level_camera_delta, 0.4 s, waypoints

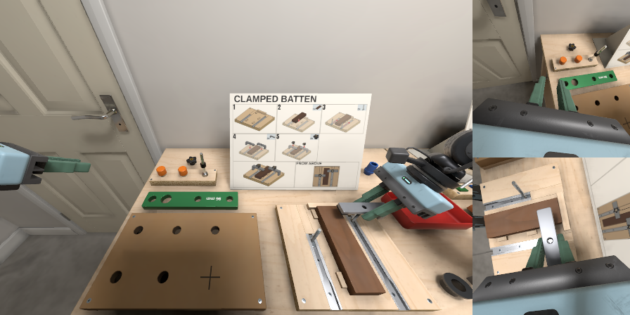R 311 343 212, -47 88 0, -1 -1 100, 25. L -350 236 254, 25 71 66, 93 0 -36, 24. Base. Head 0 40. Camera 420, 0 64 77, 100 0 0

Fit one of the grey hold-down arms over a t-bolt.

R500510500500500500475 L500500500 E500500
